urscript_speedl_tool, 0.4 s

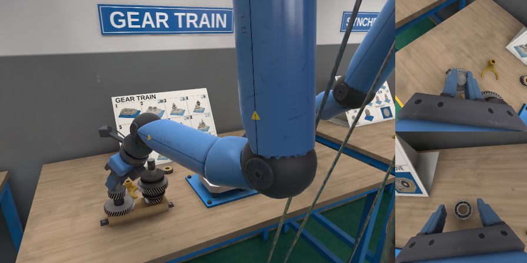R 214 443 1051, -38 77 52, 81 0 58, 72. L -230 374 610, -52 80 30, 51 0 86, 22. Base. Camera 493, 0 35 94, 100 1 0

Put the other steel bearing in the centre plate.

speedl(in_tool([-0.020, 0.002, 0.044, 0.00, 0.00, 0.00]), a=5) # right
rq_move(167) # right
speedl(in_tool([0.000, 0.000, 0.000, 0.00, 0.00, 0.00]), a=5) # left
rq_move(255) # left
set_base([0.000, 0.000, 0.000])
